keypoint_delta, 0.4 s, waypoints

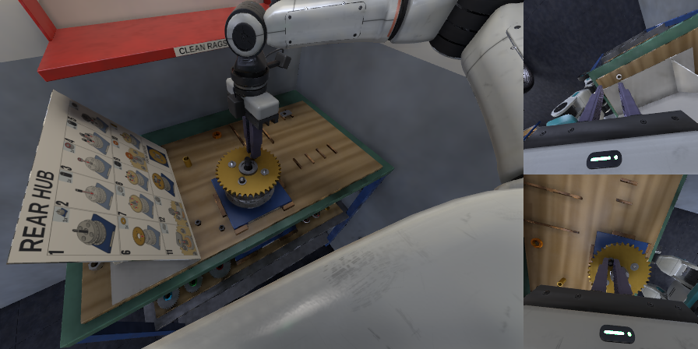R -21 353 358, 0 100 0, 54 0 -84, 13. L -428 276 71, 10 99 1, -16 0 99, 36. Base. Head -24 52. Camera 500, 0 79 62, 100 0 0

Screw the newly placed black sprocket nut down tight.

R499500500524500491476500509 L500499500 B500500500 E500500
